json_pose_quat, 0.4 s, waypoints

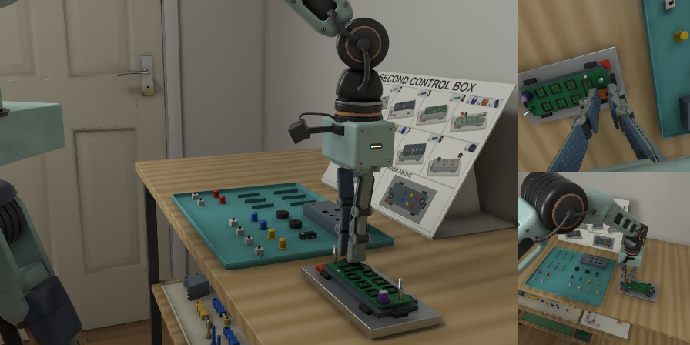R 629 79 53, 0 -1 -100, -61 80 0, 15. Base. Camera 708 -655 338, -28 93 -24, 96 29 0
{"arm": {"position": [0.629, 0.079, 0.053], "rotation": [0.001, 0.320, -0.947, 0.003], "gripper": 0.015}, "base": [0.000, 0.000, 0.000]}

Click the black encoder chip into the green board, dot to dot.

{"arm": {"position": [0.629, 0.079, 0.055], "gripper": 0.028}}
